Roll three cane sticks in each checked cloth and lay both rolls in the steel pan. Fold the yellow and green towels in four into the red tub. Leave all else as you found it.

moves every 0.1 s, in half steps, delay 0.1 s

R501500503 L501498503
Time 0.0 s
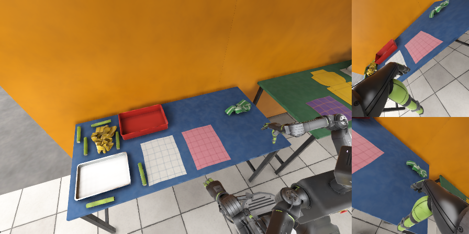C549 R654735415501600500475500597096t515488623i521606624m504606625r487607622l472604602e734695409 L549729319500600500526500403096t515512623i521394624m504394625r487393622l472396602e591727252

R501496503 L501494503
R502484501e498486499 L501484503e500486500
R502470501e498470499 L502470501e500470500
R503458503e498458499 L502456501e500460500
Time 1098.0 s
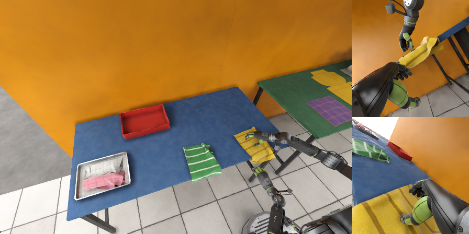C549 R640771426464592512423463551066t515506624i521587625m504587626r487588622l472589609e742746373 L644800375491577563525563426065t515493624i521413625m504413625r487413622l473411609e622785258

R501460496t501501500 L489490496510500502500
R510466495504506506500t501502500 L494492498510502502500
R519474490508512512500 L498492499508502501500
R533480483511514515500t500501500 L500492500508502501500
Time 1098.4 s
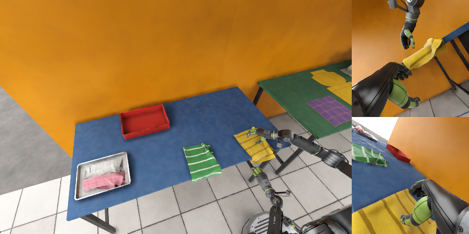C549 R641762426461591515425459553065t515506624i521587625m504587626r487588622l472589609e745746373 L641798375490572569523569432065t515493624i521413625m504413625r487413622l473411609e621784255

R544480476511516515500 L500492500508502501500
R555482470511516515500 L501494498506502500500
R558484467511516515500 L501494498506502500500
R561488466511516515500 L498494499508502501500
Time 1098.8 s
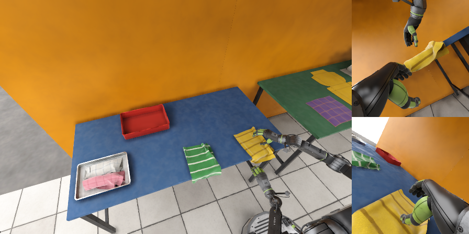C549 R650758420454584528437446557065t515507624i521587625m504587626r487588622l472589609e757756367 L641797375491568573522573435065t515493624i521413625m504413625r487413622l473411609e622784253

R559488463511514515500 L498494499508502501500
R556490462511514515500 L500494500508502501500
R551492462512516513500 L500496500508502501500
R542494463513514511500 L498496499508502501500
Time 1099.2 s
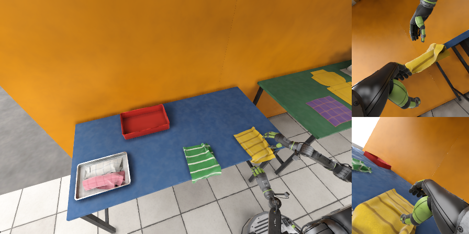C549 R663755413448575541451435558065t515507624i521587625m504587626r487588622l472589609e766766355 L641796376492563577520577439065t515493624i521413625m504413625r487413622l473411609e624785252

R536494463513512510500 L497496501508502501500
R534496462513512510500 L499496502506502500500
R534496462515514510500e515536435 L500496500506502500500
R534496462515514510500 L500496500508502501500
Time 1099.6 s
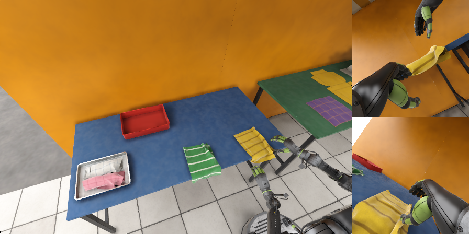C549 R671754405447566553462425555065t515507624i521587625m504587626r487588622l472589609e771775341 L641795376493559580519580443065t515493624i521413625m504413625r487413622l473411609e625784251

R532496461515514510500 L499496502508502501500
R531496458515512510500 L497498501508502501500
R531498458515512510500 L497498501508502501500
R529498458515514510500 L499498502508502501500
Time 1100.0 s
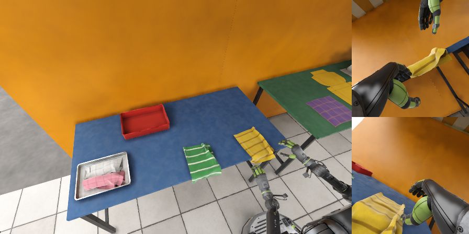C549 R678752396447555565474417549065t515507624i521587625m504587626r487588622l472589609e772782323 L640794376493554584517584448065t515493624i521413625m504413625r487413622l473411609e623784252

R527498457515514510500 L499498502506502500500
R526500454515514510500 L497498501506502500500
R524502456514512508500e472508384 L499498502508502501500
R515502473509508504500e483502429
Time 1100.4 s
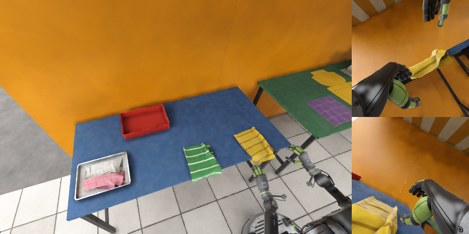C549 R683751388450544575484410542065t515507624i521587625m504587626r487588622l472589609e768786304 L640794377494549587516586452065t515493624i521413625m504413625r487413622l473411609e620784253

Re492500476
hold
hold
R499500502
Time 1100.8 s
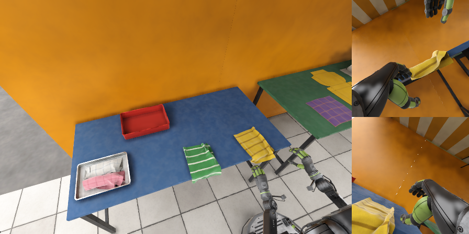C549 R685752385452540578487409538065t515507624i521587625m504587626r487588622l472589609e766786295 L640793377495547588516587454065t515493624i521413625m504413625r487413622l473411609e619783254

L500498500
R499500502
R499502504
hold
hold
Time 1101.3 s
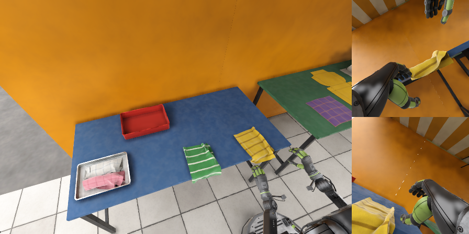C549 R685752385452540578487409538065t515507624i521587625m504587626r487588622l472589609e765786295 L640793377495547588516587454065t515493624i521413625m504413625r487413622l473411609e619783254

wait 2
R499504502
R499510502e500510500 Le506510496
R500514500e501516503 Le508518495
R500518500e503522503 Le508522495
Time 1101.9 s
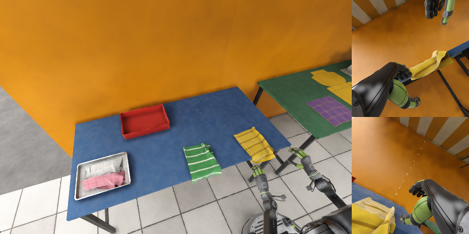C549 R685753385452540578487409538065t515507624i521587625m504587626r487588622l472589609e765787294 L640793377494547588516587454065t515493624i521413625m504413625r487413622l473411609e620784253

R500520500e501524503 L497496501e508524497
R499526502e499528502 Le508528495
R499528502e499530502 Le510532495
R501532503e500534500 L500498500e512536496
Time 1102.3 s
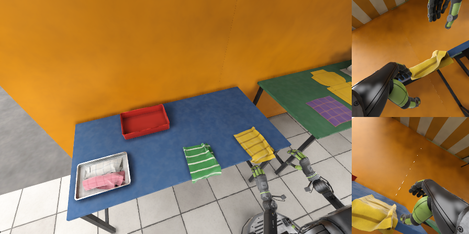C549 R685758385452540578487409538065t515507624i521587625m504587626r487588622l472589609e765792295 L640793377495547588516587454065t515493624i521413625m504413625r487413622l473411609e621790252

R502536501e502538501 Le510540497
R500538500e502540501 L499496502e504542501
R499540502e500540500 L499496502e498542506
R499542502e498540499 Le491540507
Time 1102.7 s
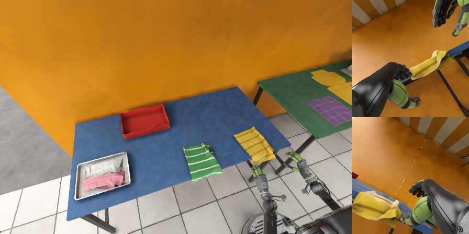C549 R685766385452540578487409538065t515507624i521587625m504587626r487588622l472589609e765800295 L640793377495548588516587453065t515493624i521413625m504413625r487413622l473411609e623798252

R499544502e499540497 Le483538511
R499544502e499540497 Le480536514
R499544502e500540496 Le477536515
R499544502e500540496 L500500500e476536517
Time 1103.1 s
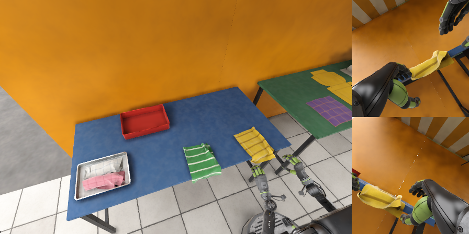C549 R685777385452539578487408538065t515507624i521587625m504587626r487588622l472589609e765811294 L640793377495548588516587453065t515493624i521413625m504413625r487413622l473411609e619808255

R499542502e499540497 Le476536518
R502540501e500540500 Le477536521
R502538501e501542503 Le479536522
R499536502e503542508 Le478536524
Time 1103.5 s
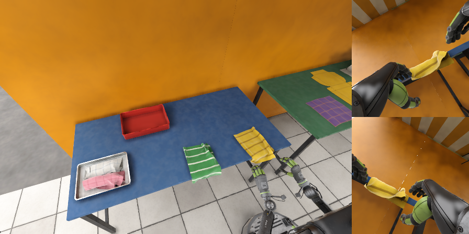C549 R685785385452539578487409538065t515507624i521587625m504587626r487588622l472589609e765818293 L640793377495548588516587453065t515493624i521413625m504413625r487413622l473411609e615814258

R499532502e504542512 L499500502e480534524
R499528502e503536508 Le483530521
R499524502e501528503 L500500500e487522516
R499520502e500520500 Le490518513
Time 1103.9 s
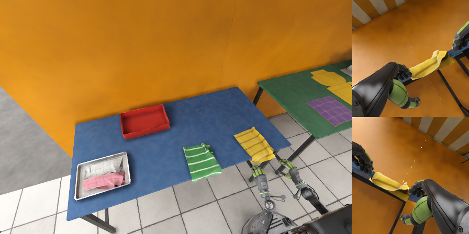C549 R685792385452540578487409538065t515507624i521587625m504587626r487588622l472589609e765826295 L640793377495548588516587453065t515493624i521413625m504413625r487413622l473411609e611822263

R501518503e501516498 L499502502e494514510
R501514503e501512498 Le497512507
R500508500e501508498
Re498502499
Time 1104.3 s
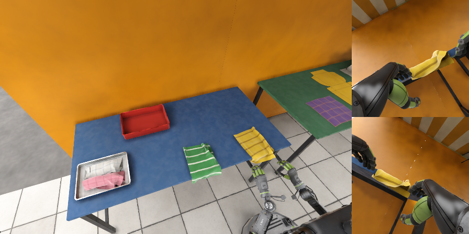C549 R685796385452540578487409538065t515507624i521587625m504587626r487588622l472589609e765830295 L640794377495548588515587453065t515493624i521413625m504413625r487413622l473411609e609825265

hold
hold
R501502503
Re512498513
R499500502e530496538
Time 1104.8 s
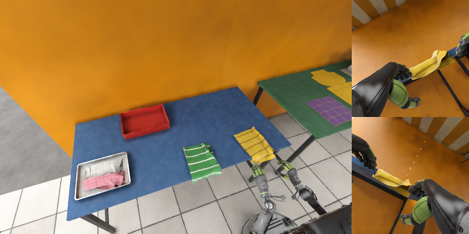C549 R685796385452540578487409538065t515507624i521587625m504587626r487588622l472589609e765831295 L640793377495548588516587453065t515493624i521413625m504413625r487413622l473411609e609825266

Re545490556
Re548484564
R499500502e547480568
Re543476572
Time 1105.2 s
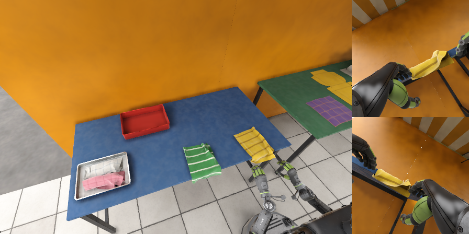C549 R685796385452540578487409538065t515507624i521587625m504587626r487588622l472589609e776827309 L640793377495548588516587453065t515493624i521413625m504413625r487413622l473411609e609825266

Re540472574
R499498502e536468574
Re529466574
Re526462572
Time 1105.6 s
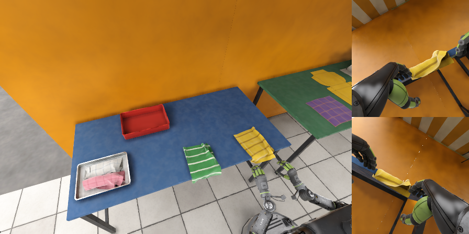C549 R685796385452540578487409538065t515507624i521587625m504587626r487588622l472589609e784821325 L640794377495548588516587453065t515493624i521413625m504413625r487413622l473411609e609825266

R498500499e520460570
Re514460568
R497500501502500501500t500494500i500506500m500506500r500505500l500505498e509462559 L500500500502498501500t500494500i500505500m500505500r500505500l500506500
R498500499509500504500t500492500i500508500m500508500r500507500l500506498e504480529 L501502496511498504500
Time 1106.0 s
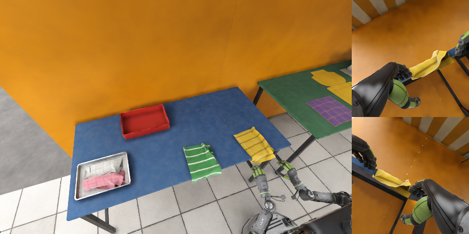C549 R685796385452540578487409539065t515507624i521587625m504587626r487588622l472589609e787814336 L640794377495548588516587453065t515493624i521413625m504413625r487413622l473411609e609825265

R499502497519502505500e502500501 L505506493523498507500i500505500m500505500r500505500
R500504496523502507500i500503500 L505508493527498508500t500496500i500502500m500501500r500503500e559520454
R498504495523502507500 L505510493526498510500t500488499i500506499m500503499e560516461
R497506497523502507500 L505512498526500510500t500496500i500502500m500501500e538508474
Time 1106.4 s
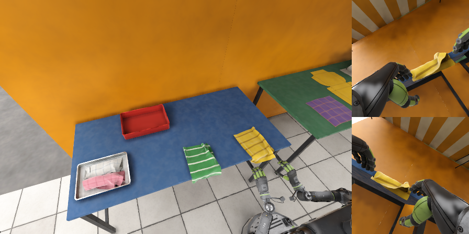C549 R685796385452526584492404525080t515499624i521594625m504594626r487594622l472595607e786813339 L641794376491532594511594469054t515487624i521418625m504418625r488419622l473417609e621829257

R496504499523502507500 L506514500524500509500t500502500e495498496
R496504500523502507500 L504512500524498509500
R496504500523502507500 L504510500526498510500i500499500
R495504502525500508500 L503510503529502509500
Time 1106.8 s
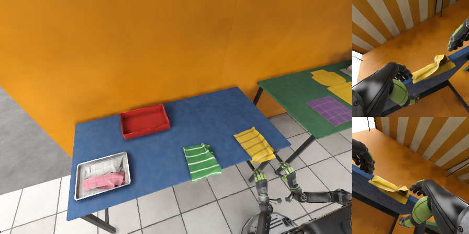C549 R685797384452510587497401510080t515499624i521595625m504595626r487595622l472595607e785814338 L642796375489516598505599484050t515485624i521420625m504419625r488419622l473417609e619828257

R494504504525498508500 L502512505529502509500
R493504508523496507500 L501514509527502508500
R492504510523496507500 L502514511526504510500
R492506514523498507500 L499512513526504510500
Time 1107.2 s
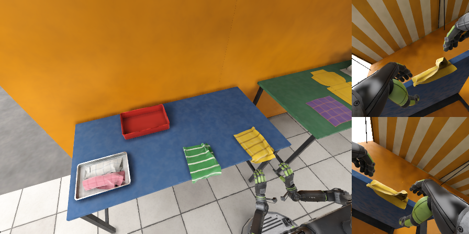C549 R683797385450489586503401489080t515499624i521595625m504595626r487595622l472595607e780815341 L643798376490491599497600508052t515487624i521420625m504419625r488419622l473417609e609825267

R492504516522498509500 L499512514527502508500
R492504514522496509500 L499510514527502508500
R492504514523496507500 L499508514526502510500
R492502514521498506500 L499506513522502509500
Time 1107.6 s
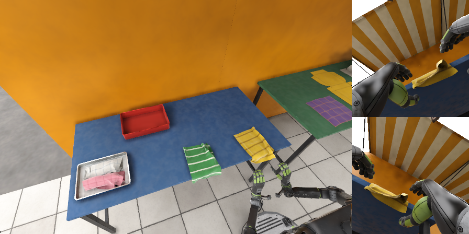C549 R682797387450473582509404474080t515499624i521595625m504595626r487595622l472595607e776816344 L643800379492473596491596526052t515487624i521420625m504419625r488419622l473417609e608825274

R493500512517498505500 L498504512520502508500e495490545
R493498512516498504500 L498502512519502507500e487484551
R493498512516498504500 L495502513519502507500e489482551
R493496512516498504500 L497502514519502507500e495482552
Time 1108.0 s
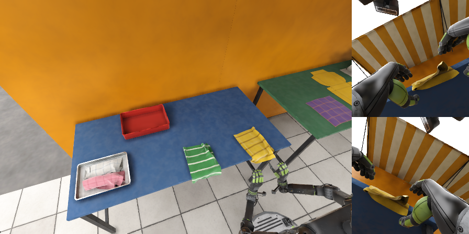C549 R680797390450458576514410459080t515499624i521595625m504595626r487595622l472595607e769815348 L642800381497455589485589544052t515487624i521420625m504419625r488419622l473417609e607822287

R492496514516498504500e476488523 L497502514519502507500e499482551
R492496514516498504500e475488525 L497502514519502507500e507488548
R495494513516498504500 L497500514519500507500
R495494513516498504500 L497500514519500507500
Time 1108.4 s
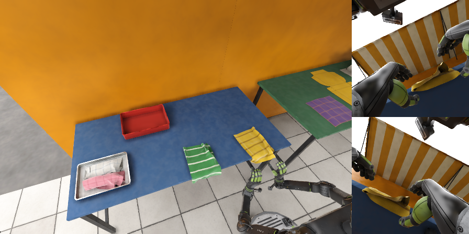C549 R679796393450449570517415450080t515499624i521595625m504595626r487595622l472595607e765814352 L641801384500444583481581555052t515487624i521420625m504419625r488419622l473417609e607819295

R493494512514498503500 L497500514519502507500
R496494509508498501500 L497500507511502504500
R499496502 L499498502504500501500
hold
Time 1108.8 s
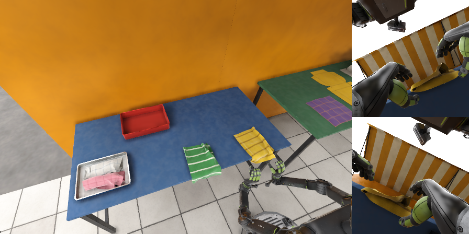C549 R677795395450441563520421442080t515499624i521595625m504595626r487595622l472595607e760812355 L641801386504434575478573565052t515487624i521420625m504419625r488419622l473417609e611818303

hold
hold
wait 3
R501496498
hold
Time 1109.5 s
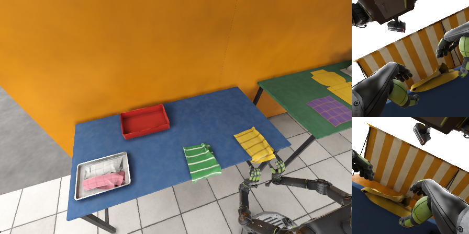C549 R678795395450441564520421442080t515499624i521595625m504595626r487595622l472595607e760812355 L641801386504434575478573565052t515487624i521420625m504419625r488419622l473417609e611818303

R501498498
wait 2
R500496500502500501500t500496500i500504500m500504500r500504500l500504498 L500496500
R499492502504500501500 L500494504
R496490505504500501500 L499490508
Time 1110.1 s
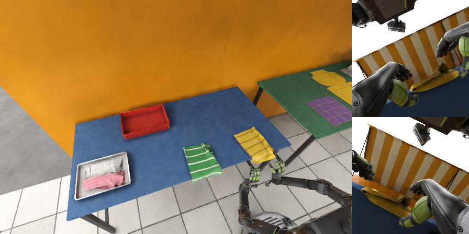C549 R678794395450440563520421441086t515496624i521598625m504597626r487597622l472597606e760812355 L641800387504434575478573565052t515487624i521420625m504419625r488419622l473417609e611818304

R496490505504500501500l500502499 L499490508
R496490505504500501500 L500490506502500501500
R496490505504502501500 L502490507
R496490505504502501500 L502490507
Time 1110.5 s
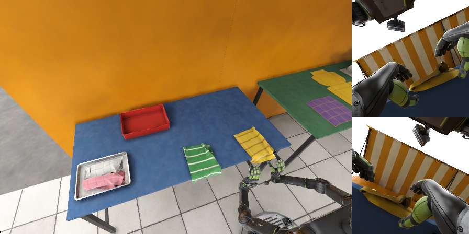C549 R677793397451438562520423439088t515495624i521599625m504598626r487598622l473597606e758811356 L641798389504434575478572565052t515487624i521420625m504419625r488419622l473417609e612817305

R496490505506500502500 L500490506
R496490505 L500490506
R496490505504500500500 L500490506
R498490506504500500500 L500490506502500501500
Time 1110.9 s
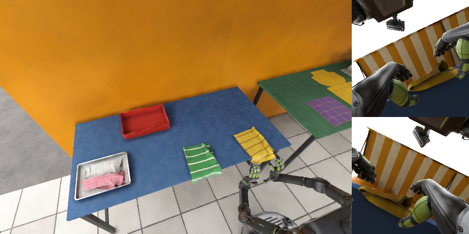C549 R676791398451436559521425437088t515495624i521599625m504598626r487598622l473597606e756811358 L641797390504434575478572565052t515487624i521420625m504419625r488419622l473417609e612816307

R498492506504500501500 L500490506
R498492506 L502490507
R496490505502500501500 L500490506e496490511
R496490505504500501500 L500488506e493490512
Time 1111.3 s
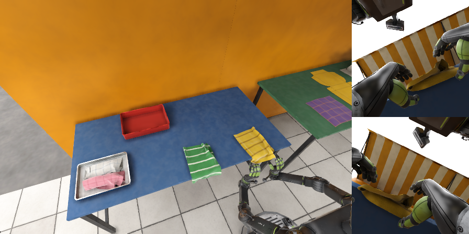C549 R675790400452435558521427435088t515495624i521599625m504598626r487598622l473597606e755810358 L641795392504433574478572566052t515487624i521420625m504419625r488419622l473417609e612815308

R498490506504500501500 L500488506502500501500e496492511
R498492506 L500490504e498494510
R498490506504500501500 L500488504
R498490506 L499488504
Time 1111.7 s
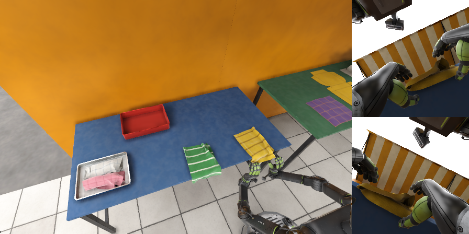C549 R674788401452433557522428434088t515495624i521599625m504598626r487598622l473597606e754809360 L640793393504433574477571567052t515487624i521420625m504419625r488419622l473417609e611813310

R498490506 L499488502
R495490507 L499488502
R496490505 L499488502502500501500
R498490506 L499488502
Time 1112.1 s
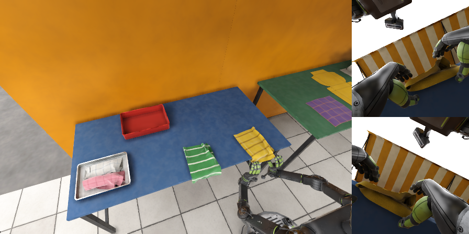C549 R674786403453432556522429433088t515495624i521599625m504598626r487598622l473597606e752808361 L640791394504433574477571567052t515487624i521420625m504419625r488419622l473417609e610812311

R499488504 L500486500
R499488504 L500486500
R499488502 L500486500
R500490500 L500488500
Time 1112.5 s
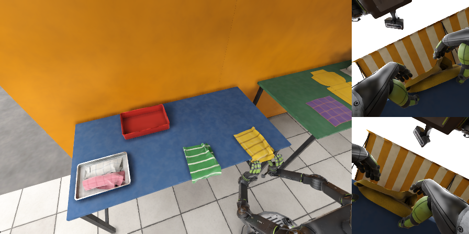C549 R673784404453432556522429433088t515495624i521599625m504598626r487598622l473597606e752807361 L640788395505432573477571567052t515487624i521420625m504419625r488419622l473417609e609812311

R501490498 L501490498
R501490498 L501490498
R501490498 L498490499
L498492499
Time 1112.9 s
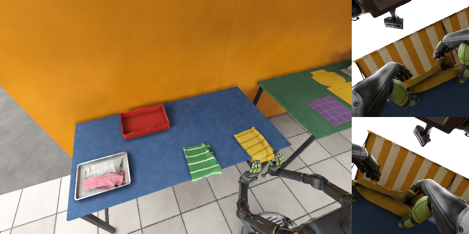C549 R673783404453432556522429433088t515495624i521599625m504598626r487598622l473597606e752807362 L640786395505432573477571567052t515487624i521420625m504419625r488419622l473417609e608811311

R500496500 L501494498
hold
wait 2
R501498496t500506500i500495500m500496500r500496500l500495502 L501500496t500495500i500505500m500505500r500505500l500507500
R502498494 L502500494
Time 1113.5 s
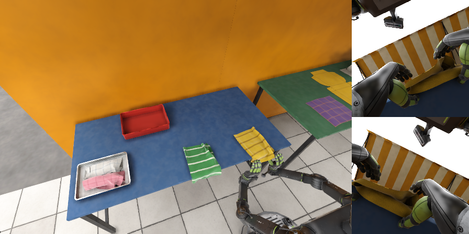C549 R673782404453432556522429433088t515495624i521599625m504598626r487598622l473597606e753807362 L640786395505432573477571567052t515487624i521420625m504419625r488419622l473417609e608811311

R502500494i500495500m500496500l500495502 L502500494500502500500t500495500i500505500m500505500r500505500l500506500
Rt500505500i500495500m500496500r500496500l499494501 L502500494t500496500i500505500m500505500r500505500l500506500
R500500496502500501500t500505500i500495500m500496500l499496500 L502502494t500496500i500504500m500505500r500505500l500506500
Rt500505500i500495500m500495500r500496500l499497500 L502500494i500504500m500505500r500505500l500506500
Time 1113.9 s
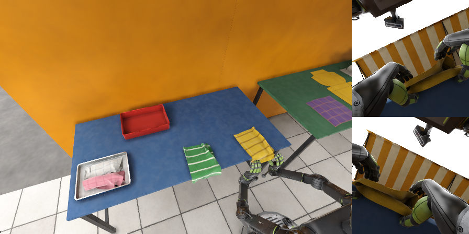C549 R673782403453432556522429433077t515501624i521592625m504594626r487594622l473589609e753807362 L640786394505432573478571567041t515482624i521425625m504425625r488425622l473424609e608811310

R501500496t500505500i500495500m500495500r500496500l500501499 L502500494t500496500i500504500m500505500r500505500l500505500
Rt500505500i500495500m500495500r500496500l499503498 Lt500496500i500504500m500505500r500505500l500505500
R501500496t500505500i500495500m500495500r500496500l499503498 L501500496t500496500i500504500m500505500r500505500l500505500
R502500494t500505500i500495500m500495500r500496500l499508498 L502500494t500496500i500504500m500505500r500505500l500505500
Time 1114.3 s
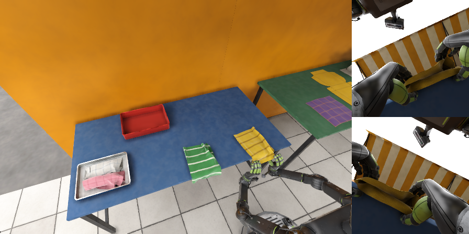C549 R673783403453432556522430432063t515508624i521585625m504587626r487588622l473582611e753807362 L641787393505432573478571567030t515477624i521431625m504432625r488432622l473432609e607812310

Rt500505500i500495500m500495500r500496500 L502500494t500496500i500504500m500505500r500505500l500504500
R501500496t500504500i500495500m500495500r500496500 L502500494t500496500i500504500m500505500r500505500l500504500
Rt500504500i500495500m500495500r500495500 Lt500496500i500504500m500505500r500505500l500504500
R501502496t500504500i500495500m500495500r500495500 L501500496t500496500i500504500m500505500r500505500l500504500
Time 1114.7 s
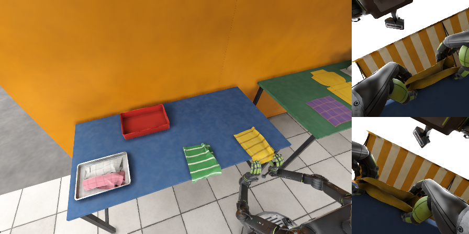C549 R674783402453432556522430432052t515513624i521579625m504581626r487584622l472590609e753807361 L641787392505432573478571567020t515472624i521436625m504438625r488438622l472438609e607812309

Rt500504500i500495500m500494500r500495500 L501500496t500495500i500505500m500505500r500505500l500504500
R501500498t500504500i500495500m500494500r500495500 Lt500495500i500505500m500505500r500506500l500504500
R501500498t500503500i500495500m500494500r500495500 Lt500495500i500505500m500505500r500506500l500504500
R499502497t500503500i500495500m500494500r500494500 Lt499495500i500505500m500506500r500506500l500504500
